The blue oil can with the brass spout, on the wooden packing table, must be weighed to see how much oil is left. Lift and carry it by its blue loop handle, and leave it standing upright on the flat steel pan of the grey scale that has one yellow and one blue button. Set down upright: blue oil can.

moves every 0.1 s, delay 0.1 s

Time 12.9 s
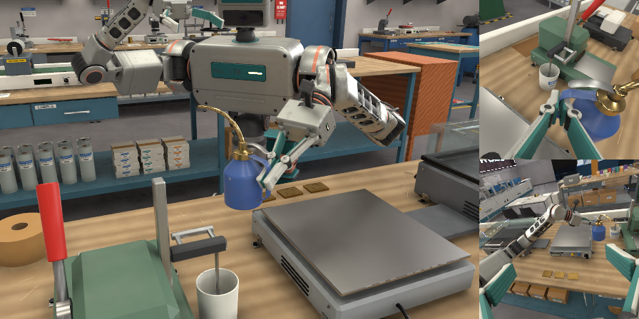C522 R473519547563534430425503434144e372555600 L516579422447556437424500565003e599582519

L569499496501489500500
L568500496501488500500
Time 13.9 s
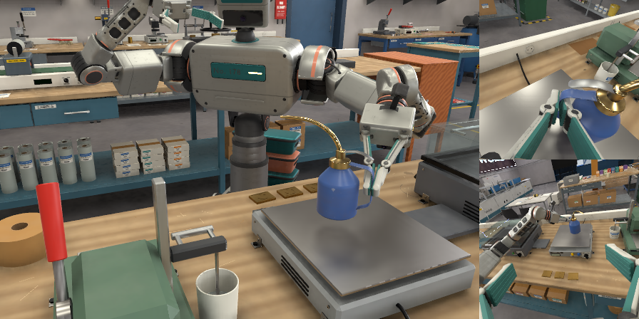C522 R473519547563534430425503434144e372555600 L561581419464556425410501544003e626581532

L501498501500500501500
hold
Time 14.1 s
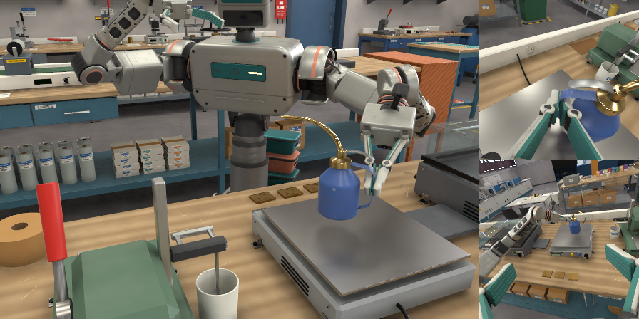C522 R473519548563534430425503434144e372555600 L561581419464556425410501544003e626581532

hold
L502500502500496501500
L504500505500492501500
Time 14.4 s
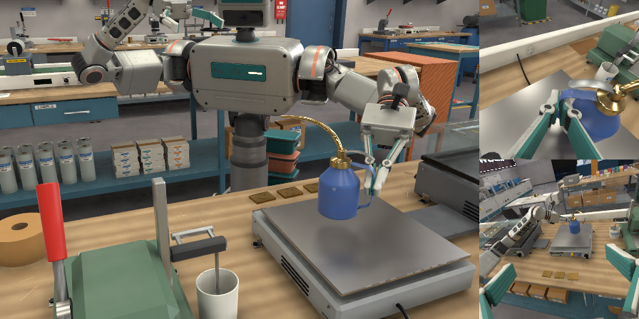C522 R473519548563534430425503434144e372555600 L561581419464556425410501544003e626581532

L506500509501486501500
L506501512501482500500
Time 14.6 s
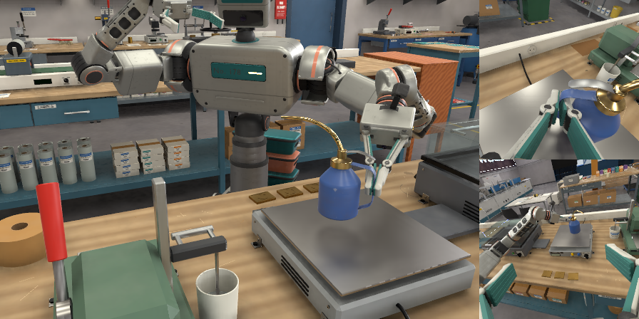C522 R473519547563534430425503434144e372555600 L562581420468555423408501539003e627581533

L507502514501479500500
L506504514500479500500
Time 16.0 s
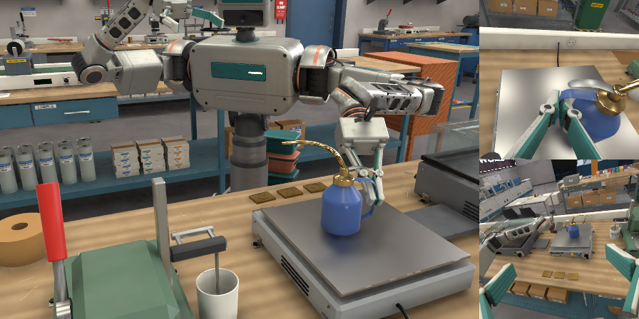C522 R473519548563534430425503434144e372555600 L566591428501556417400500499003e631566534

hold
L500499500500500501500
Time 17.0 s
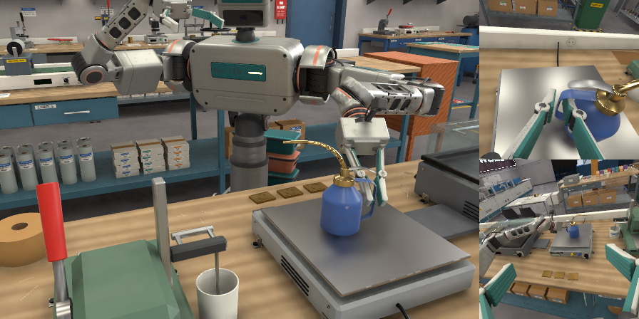C522 R473519548562534430425503434144e372555600 L566591428501556417400500499015e631566534

L500498504
L500493511500500499500
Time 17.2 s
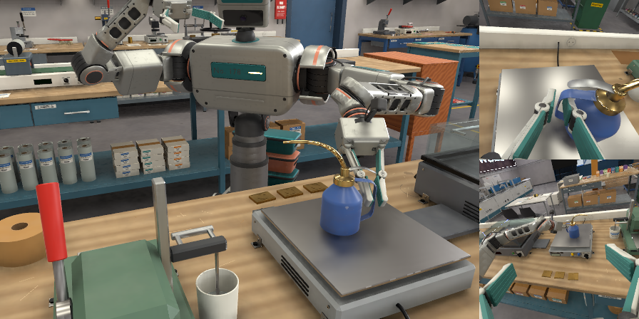C522 R473519548563534430425503434144e372555600 L566591427501556417400500499015e631567534

L499486522
L499479531e513487511
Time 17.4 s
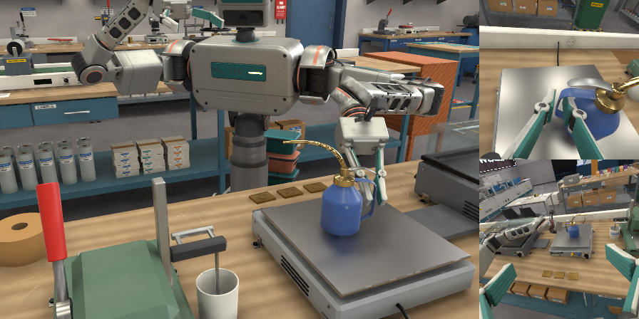C522 R473519547563534430425503434144e372555600 L566590429501556417400500499015e631566534

L498471539
L499465543500500500540
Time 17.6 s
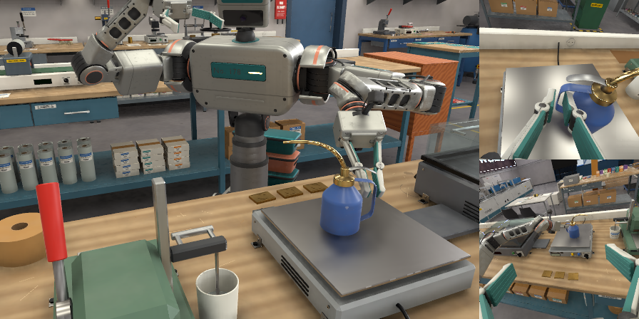C522 R473519548563534430425503434144e372555600 L566587434501556417400501499015e633565536

L499461543500500500540
L499461539500500500540
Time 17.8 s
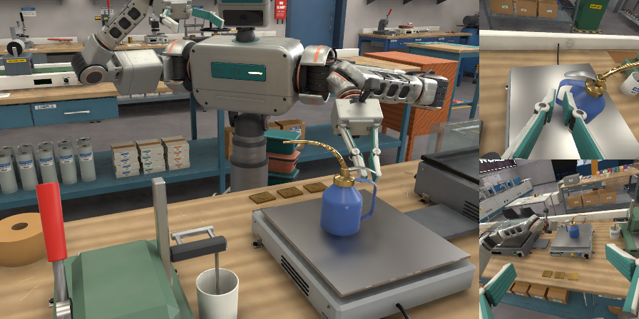C522 R473519548563534430425503434144e372555600 L565581441501555417400501499018e636562538

L499466530501500500532
L499475520
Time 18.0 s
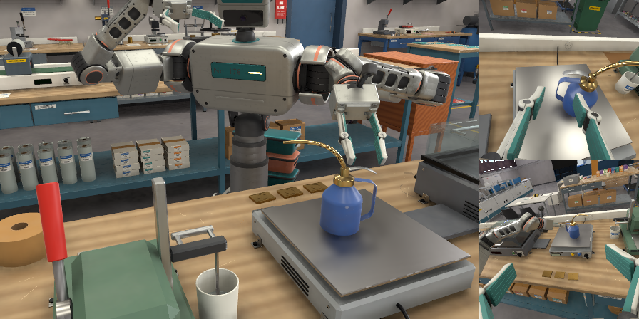C522 R473519548563534430425503434144e372555600 L565574448501555416400500499058e638560540

L500485511
hold
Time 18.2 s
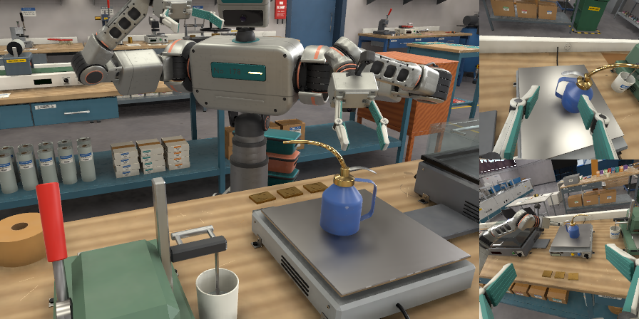C522 R473519548563534430425503434144e372555600 L565569452501555417400500499070e638558540

hold
L500499500
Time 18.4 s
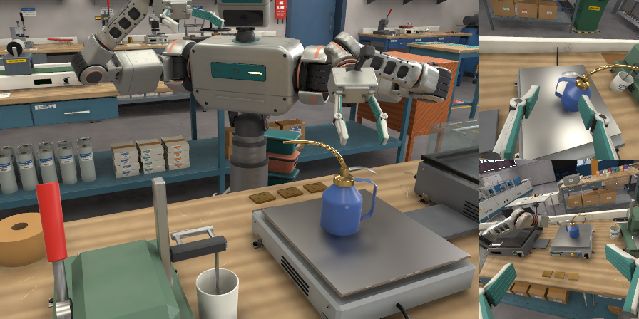C522 R473519548563534430425503434144e372555600 L565568453501556417400500499070e638558540

hold
hold
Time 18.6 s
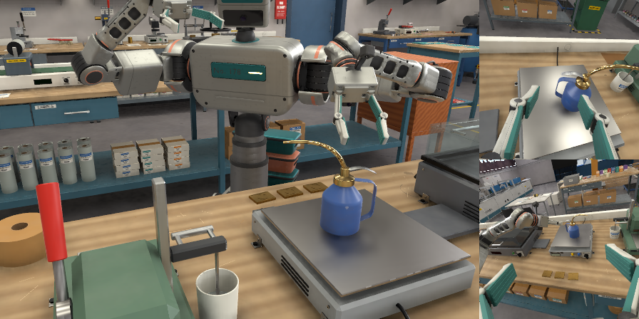C522 R473519548563534430425503434144e372555600 L565568453501556417400500499070e638558540

hold
hold
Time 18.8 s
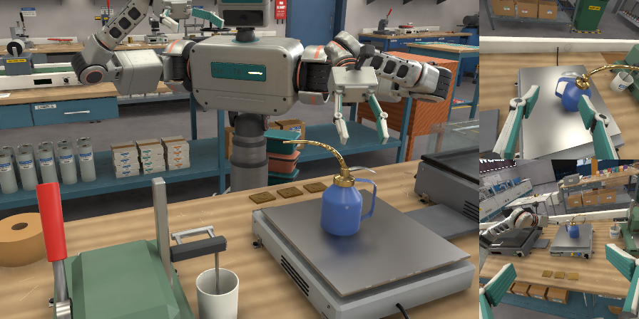C522 R473519548563534430425503434144e372555600 L565568453501556417400501499070e638558540

hold
hold
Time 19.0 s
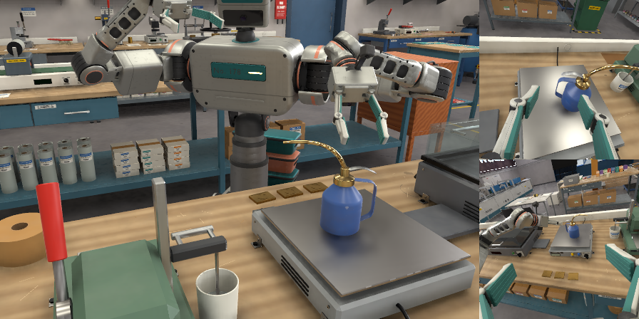C522 R473519548563534430425503434144e372555600 L565567453501556417400501499070e638558540

hold
hold
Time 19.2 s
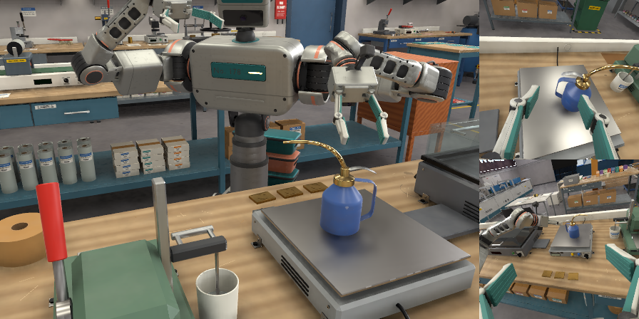C522 R473519548563534430425503434144e372555600 L565567453501556417400501499070e638558540

done
